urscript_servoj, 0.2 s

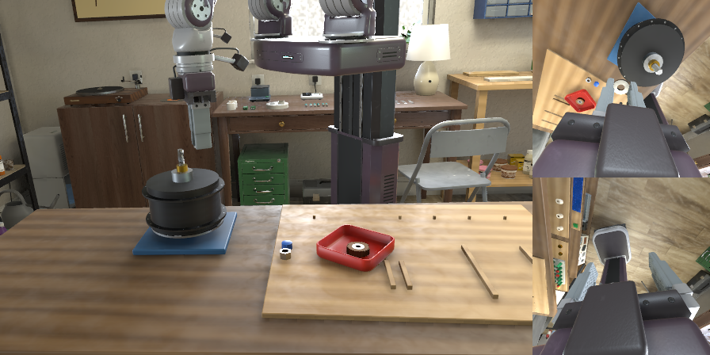R joints -9 10 32 124 0 14 9, 317 -148 247, 0 0 -100, 0 -100 0, 94. L joints 17 32 36 76 0 36 -25, 476 316 216, 0 0 -100, -14 -99 0, 27. Torso joints 870. Base. Camera 726 1093 412, -41 -85 -32, -89 45 -4
servoj([-0.1559, 0.1704, 0.5614, 2.1623, -0.0039, 0.2485, 0.1597]) # right
rq_move(0) # right
servoj([0.2966, 0.5499, 0.6331, 1.3194, -0.0032, 0.6352, -0.4382]) # left
rq_move(182) # left
set_torso([0.870])
set_base([0.000, 0.000, 0.0000])

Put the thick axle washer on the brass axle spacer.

servoj([-0.1554, 0.1700, 0.5615, 2.1625, -0.0005, 0.2481, 0.1559]) # right
servoj([0.1899, 0.5514, 0.6165, 1.3104, 0.0096, 0.6630, -0.3415]) # left
rq_move(255) # left
